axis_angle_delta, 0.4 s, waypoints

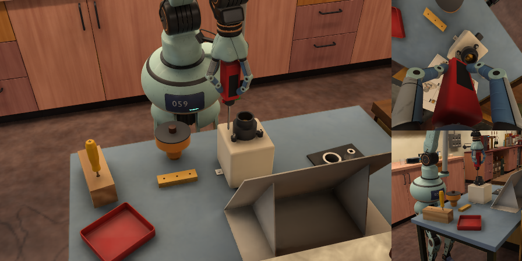R 410 123 324, 0 2 -100, -36 93 2, 41, tips 0 -26 145, 24 16 145, -28 14 146. Base. Camera 1324 11 886, -79 2 -61, 4 100 -3

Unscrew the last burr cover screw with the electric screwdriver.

position: -0.9 -9.0 -0.6; rotation: -0.17 0.18 0.97 0.5; gripper: 2.6; thumb: 0.0 2.6 -1.3; index: -3.1 -2.0 -2.0; middle: 3.8 -2.0 -2.3
base: 0.0 0.0 0.0
